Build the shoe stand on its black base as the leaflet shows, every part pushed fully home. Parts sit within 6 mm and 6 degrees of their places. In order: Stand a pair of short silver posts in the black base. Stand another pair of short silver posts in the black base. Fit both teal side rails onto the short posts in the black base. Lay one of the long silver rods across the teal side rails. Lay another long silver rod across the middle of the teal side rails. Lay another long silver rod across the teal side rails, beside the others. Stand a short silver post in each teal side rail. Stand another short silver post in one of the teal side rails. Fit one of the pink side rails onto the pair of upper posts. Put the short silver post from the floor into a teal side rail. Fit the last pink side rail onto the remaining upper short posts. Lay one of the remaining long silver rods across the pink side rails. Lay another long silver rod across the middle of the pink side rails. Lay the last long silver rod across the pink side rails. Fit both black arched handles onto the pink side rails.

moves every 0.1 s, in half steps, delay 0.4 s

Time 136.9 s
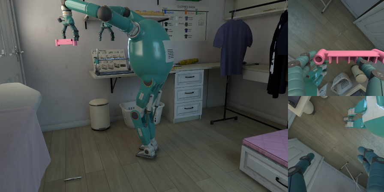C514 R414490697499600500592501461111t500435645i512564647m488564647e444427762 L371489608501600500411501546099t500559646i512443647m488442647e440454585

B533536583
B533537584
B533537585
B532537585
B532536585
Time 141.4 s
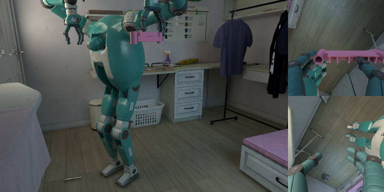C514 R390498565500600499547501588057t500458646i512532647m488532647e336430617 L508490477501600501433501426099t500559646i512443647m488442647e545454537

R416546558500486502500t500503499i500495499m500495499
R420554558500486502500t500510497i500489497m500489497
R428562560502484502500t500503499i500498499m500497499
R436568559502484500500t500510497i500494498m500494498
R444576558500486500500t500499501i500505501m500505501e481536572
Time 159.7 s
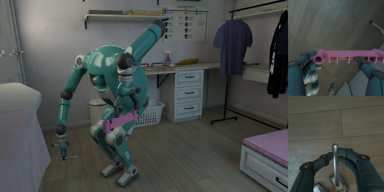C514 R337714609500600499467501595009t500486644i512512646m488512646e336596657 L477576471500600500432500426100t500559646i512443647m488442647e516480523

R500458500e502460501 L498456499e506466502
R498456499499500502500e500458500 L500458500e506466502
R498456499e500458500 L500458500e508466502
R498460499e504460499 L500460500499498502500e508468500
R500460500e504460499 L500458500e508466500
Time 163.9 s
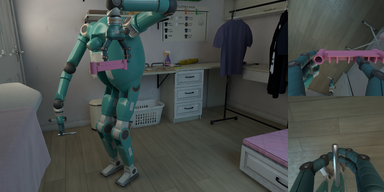C514 R338665610500600500467500595009t500486644i512512646m488512646e350545651 L466516478500600501431501427100t500559646i512443647m488442647e528456519

L483466526e497484503
L487466527e498482506
L489466528e498482506
L490468529e498484506
R500500500 L492470529e502484509
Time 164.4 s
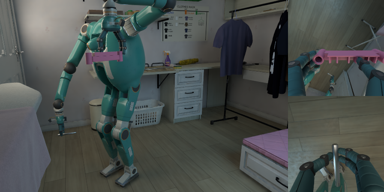C514 R338665610500600500467500595009t500486644i512512646m488512646e350544651 L461507484500600501431500427100t500559646i512443647m488442647e527451520

L495470528500498500500e504484509
L495472528e504486509
L497476528e504490507
L497478526500500500500e504492507
L498480524e504490509
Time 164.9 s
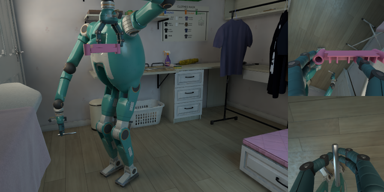C514 R338665610500600500467500595009t500486644i512512646m488512646e350544651 L459499492500600500432500427100t500559646i512443647m488442647e527446522

L498482522
L501484521500498500500
L501486519
L500488516
L501490513
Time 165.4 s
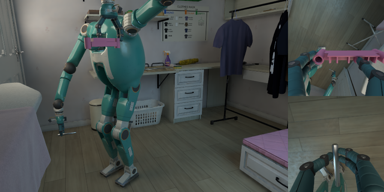C514 R338665610500600500467500595009t500486644i512512646m488512646e350544651 L458493499500600500432500427100t500559646i512443647m488442647e528444523

L501492511
L500494508
L500496506e500494506
hold
hold
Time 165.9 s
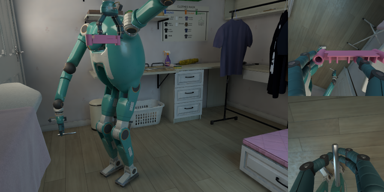C514 R338665610500600500467500595009t500486644i512512646m488512646e350544651 L459490503500600500433500426100t500559646i512443647m488442647e529444524

hold
hold
R497488497500492500500
R493474494499486502500
R487456493499482504500
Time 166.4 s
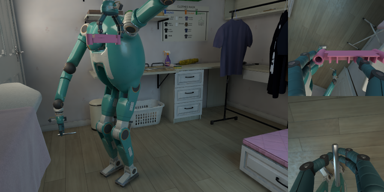C514 R338665610500600500467500595009t500486644i512512646m488512646e350544651 L459490504500600500433500426100t500559646i512443647m488442647e529443525

R486440490497478505500
R483422487496476507500
R481410485496476509500
R478404482494476509500
R480404482491476510500
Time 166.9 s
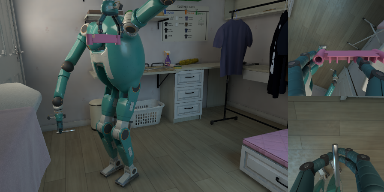C514 R336656608497600498455500589009t500486644i512512646m488512646e342539657 L459490504500600500433500426100t500559646i512443647m488442647e529443525

R479404484491478512500
R479404484491480512500
R480404482489482512500
R479404484489482512500
R479404484489482512500
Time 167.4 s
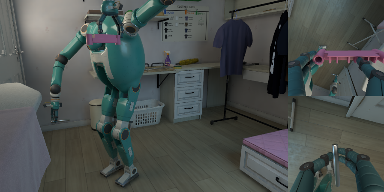C514 R330630604488599490436500577009t500486644i512512646m488512646e328525668 L459490504500600500433500426100t500559646i512443647m488442647e529443525

R479404484487482511500
R482406483487482511500
R482404481485484510500
R485404478484484512500
R490406477484484512500
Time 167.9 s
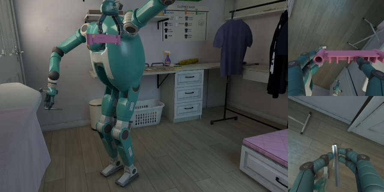C514 R324604600480595476424500565009t500486644i512512646m488512646e320510677 L459490504500600500433500426100t500559646i512443647m488442647e529443525

R495406472483484510500e488446515
R496406470483484510500
R500408467482486512500
R503408464480486511500
R508410461479486509500
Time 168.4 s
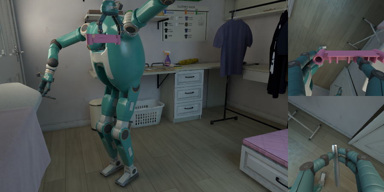C514 R320577593475588459415500553009t500486644i512512646m488512646e316496683 L459490504500600500433500426100t500559646i512443647m488442647e529443525

R511412457479486509500
R516416455479486509500
R519416453479486509500e496478493
R523418450480486507500e493480486
R526422447478486507500e494490482
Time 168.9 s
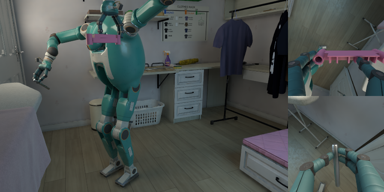C514 R321552583473576440409500541009t500486644i512512646m488512646e314486686 L459490504500600500433500426100t500559646i512443647m488442647e529443525

R529426446478486507500
R531422446475486508500
R531426446476488506500
R531426446476488506500i500480490m500481492
R529426446476488506500
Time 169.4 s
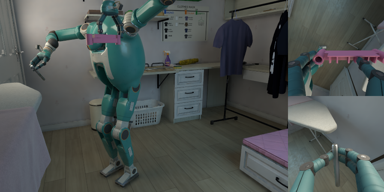C514 R328530569477560423404500529009t500486644i512512646m488512646e313482682 L459490504500600500433500426100t500559646i512443647m488442647e529443525

R531426444476486506500e495506464
R531426444474486504500e496510460
R531426444474488504500e499532458
R529428446474488504500e504552453
R531426446474488504500e512562447
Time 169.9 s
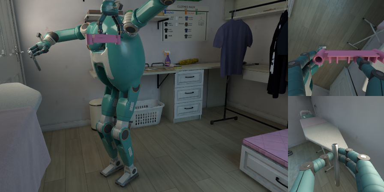C514 R336509553484540409401500517009t500486644i512512646m488512647e311485673 L459490504500600500433500426100t500559646i512443647m488442647e529443525

R531428446473488501500e515564442
R531428446473488501500e521562437
R525440453477490500500e524560440
R520450462481492501500e523544450
R513468474487494501500e517528465
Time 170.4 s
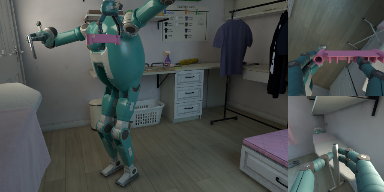C514 R345488538495516401400500505009t500486644i512512646m488512647e313497659 L459490504500600500433500426100t500559646i512443647m488442647e529443525

R508476484492496500500e512516476
R504490493e507510487
R502498499498500499500e503504497
hold
hold
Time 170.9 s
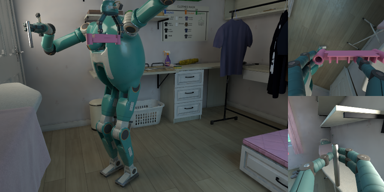C514 R350476529502501400400500498009t500486644i512512646m488512647e318507648 L459490504500600500433500426100t500559646i512443647m488442647e529443525

hold
R500500500e513526491
Re530552481
Re539562477
R500500500e546560475
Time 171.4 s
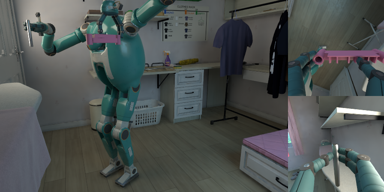C514 R350475529502500400400500498009t500486644i512512646m488512647e318508647 L459490504500600500433500426100t500559646i512443647m488442647e529443525

Re551558472
Re556556469
Re561552466
R501502498e564548463
R502502499e564542463
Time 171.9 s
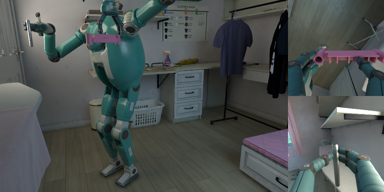C514 R350475529502500400400500498009t500486644i512512646m488512647e329523641 L459490504500600500433500426100t500559646i512443647m488442647e529443525

Re541524478
hold
hold
hold
hold
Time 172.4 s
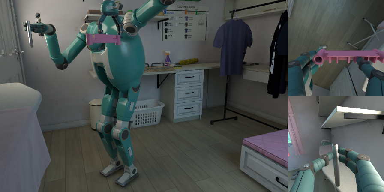C514 R350475528502500400400500498009t500486644i512512646m488512647e344534633 L459490504500600500433500426100t500559646i512443647m488442647e529443525

B500500499
B499499494
B498497485
B497495475
B495493466
B494491457
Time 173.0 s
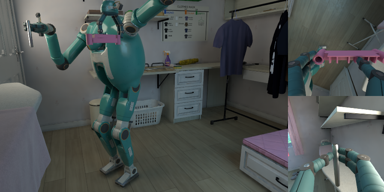C514 R350475529501500400400500499009t500486644i512512646m488512647e344534634 L458490504500600500432500426100t500559646i512443647m488442647e529443525

B493490449
B492489442
B491488436
B490487430
B489486426
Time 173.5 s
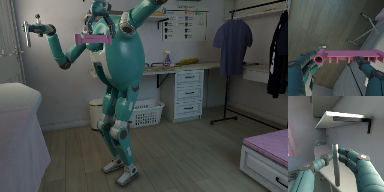C514 R338475545489500401401500511009t500486644i512512646m488512647e344534652 L442490507500600500424500435100t500559646i512443647m488442647e512443518

B488485423
B488485420
B489485419
L500500500 B489485419
B489485421
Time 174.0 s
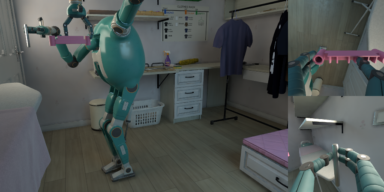C514 R319475583464500407407500536009t500486644i512512646m488512647e353534686 L410490519500600500410500457100t500559646i512443647m488442647e479443512

B489485423
B489486427
B490487432
B491488438
B492489444
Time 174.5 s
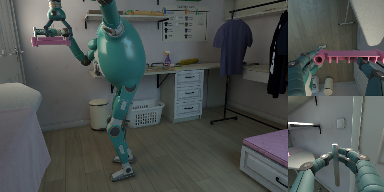C514 R309475632438500422422500562009t500486644i512512646m488512647e373534720 L377490544500600500401500486100t500559646i512443647m488442647e441443516

B493490451
B494492459
B496494467
B497496477
B498498487
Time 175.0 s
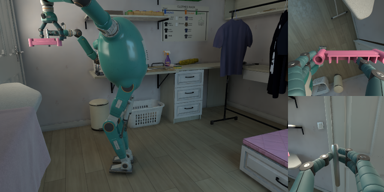C514 R313475672421500439439500579009t500486644i512512646m488512647e395534741 L358490570500600500401500510100t500559646i512443647m488442647e415443527

B500499494
B502499493
B505498485
B509497475
B512495465
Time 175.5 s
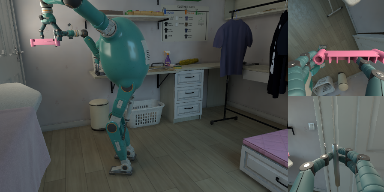C514 R317475687415500447447500585009t500486644i512512646m488512647e403534747 L352490581500600500402500519100t500559646i512443647m488442647e406443532

B514494456
B517493448
B519492441
B521491435
B523490430
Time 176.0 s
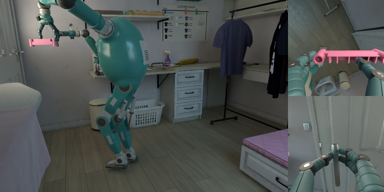C514 R316475700411500454454500589009t500486644i512512646m488512647e408534754 L341490592500600500404500528100t500559646i512443647m488442647e389443540

B524490425
B525489422
B526489420
B526489420
B526489420
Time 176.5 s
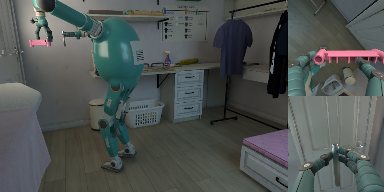C514 R320475738403500477477500597009t500486644i512512646m488512647e422534769 L318490627500600500413500550100t500559646i512443647m488442647e350443567

B525489421
B524489424
B523490429
B522491434
B520492440
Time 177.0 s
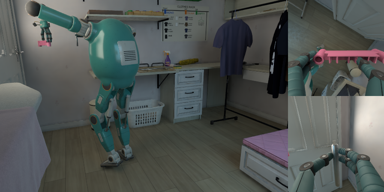C514 R337475783400500507507500600009t500486644i512512646m488512647e444534781 L302490677500600500433500574100t500559646i512443647m488442647e314443610

B517493447
B514494455
B512495464
B509497473
B506498482
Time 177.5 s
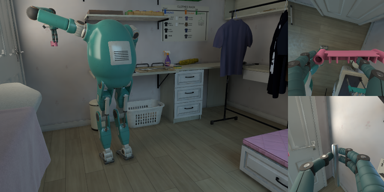C514 R361475815405500532532500595009t500486644i512512646m488512647e463534786 L301490722500600500453500588100t500559646i512443647m488442647e296443651

B503499492
hold
hold
hold
hold
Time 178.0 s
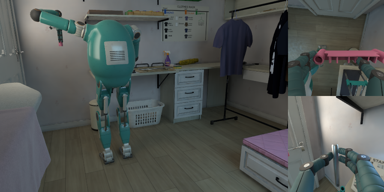C514 R374475827409500542542500591009t500486644i512512646m488512647e471534787 L304490741500600500463500593100t500559646i512443647m488442647e292443668

hold
hold
hold
R489512508
R477526519
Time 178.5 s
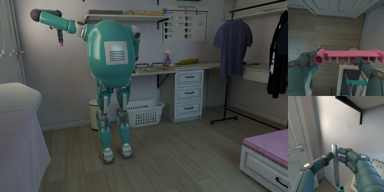C514 R374475827409500542542500591009t500486644i512512646m488512647e470534787 L304490740500600500463500593100t500559646i512443647m488442647e292443667

R463544530500498500500
R456558537500496500500
R455572540500496500500
R458578537500496500500
R467580529
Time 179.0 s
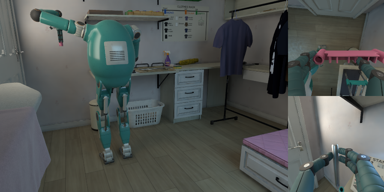C514 R369480830409500542542500591009t500486644i512512646m488512647e469535786 L304490740500600500463500593100t500559646i512443647m488442647e292443668

R480578520500498500500
R490562510
R496542503
R500522500
hold
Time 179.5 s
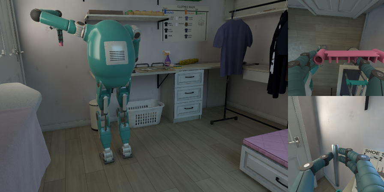C514 R359501839408500539539500592009t500486644i512512646m488512647e471536784 L304490740500600500463500593100t500559646i512443647m488442647e292443668

hold
hold
hold
hold
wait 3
R498498498
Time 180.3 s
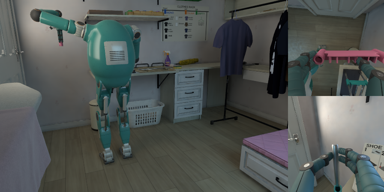C514 R358507839408500539538500592009t500486644i512512646m488512647e472537783 L304490740500600500463500593100t500559646i512443647m488442647e292443668

hold
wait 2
R500508500500498500500
R500514500
R498518500
R498518500
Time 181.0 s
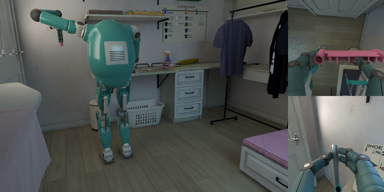C514 R358506839408500538538500592009t500486644i512512646m488512647e472537783 L304490740500600500463500593100t500559646i512443647m488442647e292443668

R500520500
R500520500
R500518500
R500518500
R500516500
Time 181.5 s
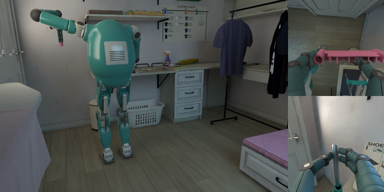C514 R358511839407500538538500593009t500486644i512512646m488512647e473538783 L304490740500600500463500593100t500559646i512443647m488442647e292443668

R500516500
R500514500
R500512500
Re497504495
R500508500
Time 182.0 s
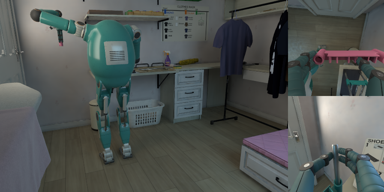C514 R358516839407500538538500593009t500486644i512512646m488512647e474538782 L304490740500600500463500593100t500559646i512443647m488442647e292443668

hold
hold
R500510500
R498512500
R498514500
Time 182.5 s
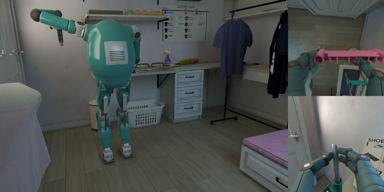C514 R358516839407499538538500593009t500486644i512512646m488512647e474539782 L304490740500600500463500593100t500559646i512443647m488442647e292443668

hold
R500516500t500523488m500480491
R500518500
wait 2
R500512500500500498500t500512495i500489495m500490496 L496500499
R500508502500498500500t500501500i500500501m500499500 L491498494
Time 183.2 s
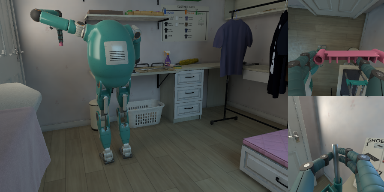C514 R358516839407498538538500593009t500486644i512512646m488512647e474539782 L304490740500600500463500593100t500559646i512443647m488442647e292443668

R500504500t500499500i500501500m500501500 L482498489
R500500500t500498500i500503500m500503500 L475496485
Rt500496499i500504499m500504499 L467496478
Rt500491500i500509500m500510499 L462498473
Rt500489501i500511501m500511500 L457498470500502500500
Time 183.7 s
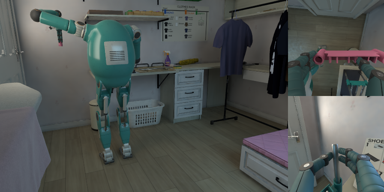C514 R358517839407498537537500593012t500484645i512513646m488514647e475538782 L302490739500600500463500593100t500559646i512443647m488442647e292444666

R502498500t500493501i500509501 L453498467
R517498493 L450498465
R538496484t500499500 L447498462
R559488480498504500500 L446496462498502500500
R575476479498506500500i500501500 L446496462
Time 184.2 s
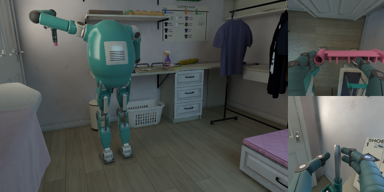C514 R358516839407498537537500593033t500474645i512523646m488524647e475538782 L291489732501600500464500593100t500559646i512443647m488442647e293447659

R584462481500510500500 L446498462
R585448487500514500500 L447498462500500500500
R584440493500516500500 L448498463e502514489
R585436495500514500500 L451498467
R583436498500514500500 L457498470500502500500
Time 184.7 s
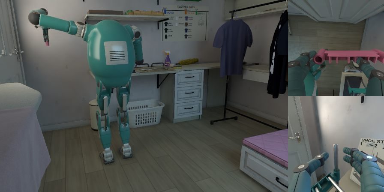C514 R375511834409498541541501591036t500473645i512526647m488526647e486543774 L277488721501600500465500594100t500559646i512443647m488442647e295450652

R581432498500516502500 L462496473
R577438497500516502500 L467498478
R571444496500512500500 L472500481
R555456499500508500500 L481500485
R535470499500504500500 L488498492
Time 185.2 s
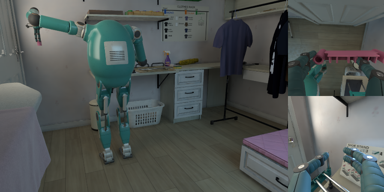C514 R398493833416498554554501584036t500473645i512526647m488526647e494544770 L264487713502600500466500594100t500559646i512443647m488442647e296453650

R516486501
R504496501 L498500500
hold
hold
hold
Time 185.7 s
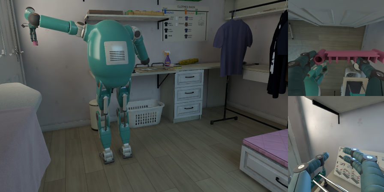C514 R411483833420498560560501580036t500473645i512526647m488526647e499541773 L259487709502600500466500594100t500559646i512443647m488442647e296453649

hold
hold
hold
R500502502
hold
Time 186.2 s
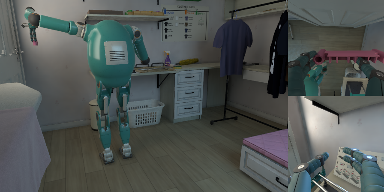C514 R411483833420498560560501580036t500473645i512526647m488526647e499541773 L259487709501600500466500594100t500559646i512443647m488442647e296453649

R500500500
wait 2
R497500496498500500500
R493502493494496501500
R487502488488494502500e506490509
R485502485482492504500e512484518
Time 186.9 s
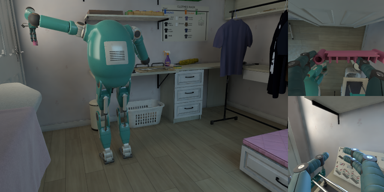C514 R411484833420498560560501580036t500473645i512526647m488526647e499541773 L259487709501600500466500594100t500559646i512443647m488442647e296453649

R482504479476490505500e513480522
R478510474472488504500e515476526
R476508470468486502500e518468531
R477512468461486500500e519462533
R480518463457488498500e521458535
